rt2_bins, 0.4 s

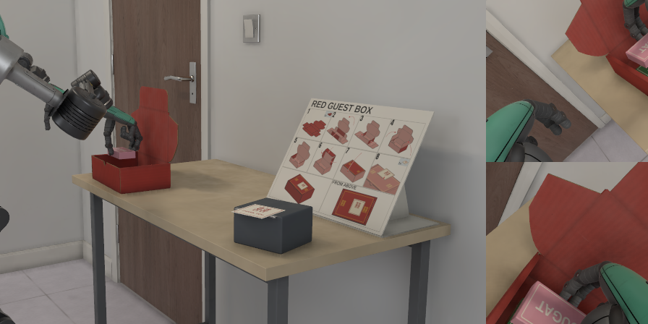R 526 40 842, 0 0 -100, 100 -7 0, 45, tips 15 15 124, 24 75 126, 7 75 125, -10 42 56, -22 42 51. L 441 275 894, 1 -1 -100, -98 18 -1, 79, tips 15 0 124, 24 -94 125, 7 -94 125, -10 -40 66, -21 -39 59. Base. Camera -263 -1647 1146, 58 80 -18, 81 -59 1

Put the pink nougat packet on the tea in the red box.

0 129 128 101 128 128 128 177 128 128 128 128 128 128 128 128 128 128 128 128 128 128 128 128 128 128 128 128 128 44 128 128 128 128 128 128 128 128 128 128 128 128 128 128 128 128 128 128
